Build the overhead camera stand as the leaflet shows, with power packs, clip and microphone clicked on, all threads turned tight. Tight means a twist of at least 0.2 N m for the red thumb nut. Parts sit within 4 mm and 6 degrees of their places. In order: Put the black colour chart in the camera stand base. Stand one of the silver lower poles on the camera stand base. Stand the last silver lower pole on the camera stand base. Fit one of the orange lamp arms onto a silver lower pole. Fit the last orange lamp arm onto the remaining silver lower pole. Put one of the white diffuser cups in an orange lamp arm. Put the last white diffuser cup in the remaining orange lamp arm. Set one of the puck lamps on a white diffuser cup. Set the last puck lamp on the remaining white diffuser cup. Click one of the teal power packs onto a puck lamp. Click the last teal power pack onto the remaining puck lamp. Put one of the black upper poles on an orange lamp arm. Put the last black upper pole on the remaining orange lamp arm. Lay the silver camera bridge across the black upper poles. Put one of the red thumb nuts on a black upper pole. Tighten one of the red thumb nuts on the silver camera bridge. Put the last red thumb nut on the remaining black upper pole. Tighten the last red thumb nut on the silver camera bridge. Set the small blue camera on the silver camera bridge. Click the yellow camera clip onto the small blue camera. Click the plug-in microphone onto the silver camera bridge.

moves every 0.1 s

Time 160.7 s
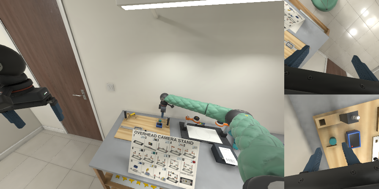C530 R553676437500600499478499402052e639599346 L408568312500600500404500471110e310538236

R492529500
R495525499
R499517498
R499510498
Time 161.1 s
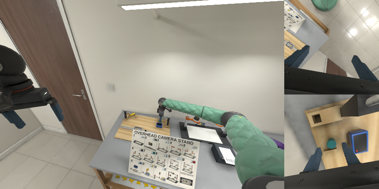C530 R550686437500600499478500403052e636604347 L408568312500600500404500471110e310538236

R500503499
hold
hold
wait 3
R501498499
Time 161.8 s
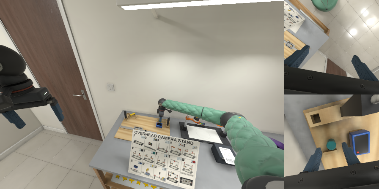C530 R550688437500600500478500403052e635605347 L408568312500600500404500471110e310538236

hold
hold
hold
R500503499
R500508499
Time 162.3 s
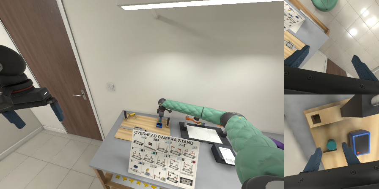C530 R551688437500600500478500403052e635605347 L408568312500600500404500471110e310538236

R500513499
R500514499
R500512499
R500507499
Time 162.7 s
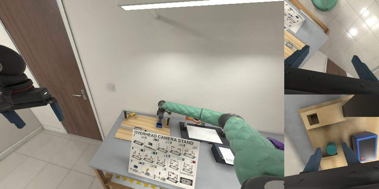C530 R551695437500600500478500403052e634607347 L408568312500600500404500471110e310538236

R500503499
R500501499
hold
hold
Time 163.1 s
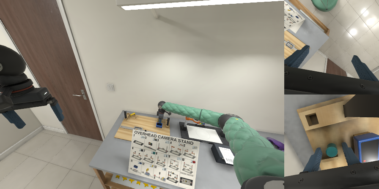C530 R551696437500600500478500403052e633608347 L408568312500600500404500471110e310538236

R500498499500500500460
R500498499500500500460
R500498499500500500460
R500499499501500500473
